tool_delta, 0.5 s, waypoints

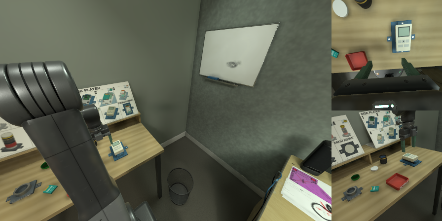R -370 506 457, -1 100 0, 81 1 58, 84. Camera 659, 0 51 86, 100 0 0

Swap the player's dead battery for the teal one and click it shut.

R555572563499501501500
